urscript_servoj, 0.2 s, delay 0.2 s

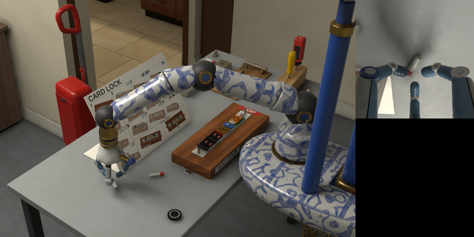R joints -31 65 25 54 -26 65 -10, 522 418 33, 1 0 -100, 45 89 0, 28, tips 0 -22 133, 19 11 133, -19 11 133. Torso joints 579. Base. Camera -417 1313 1151, 49 -66 -56, -80 -60 0
servoj([-0.5455, 1.1411, 0.4430, 0.9396, -0.4500, 1.1354, -0.1687])
rq_move(205)
set_thumb([0.000, -0.022, 0.133])
set_index([0.019, 0.011, 0.133])
set_middle([-0.019, 0.011, 0.133])
set_torso([0.579])
set_base([0.000, 0.000, 0.0000])

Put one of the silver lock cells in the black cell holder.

servoj([-0.5475, 1.1495, 0.4384, 0.9467, -0.4525, 1.1154, -0.1613])
rq_move(204)
set_middle([-0.019, 0.012, 0.133])
